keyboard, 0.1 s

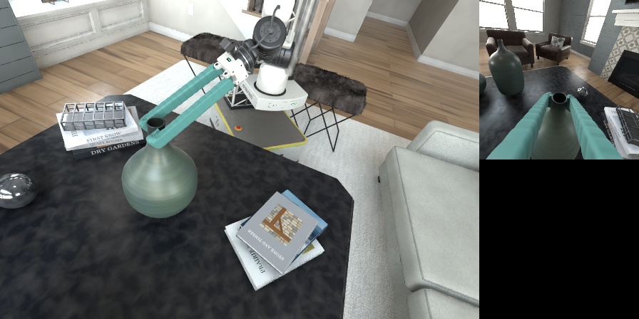R -174 460 538, -71 57 -42, -52 -1 85, 48. Camera 1286, 11 70 70, 99 -16 0

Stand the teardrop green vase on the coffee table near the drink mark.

> d9 w22 e1 x9
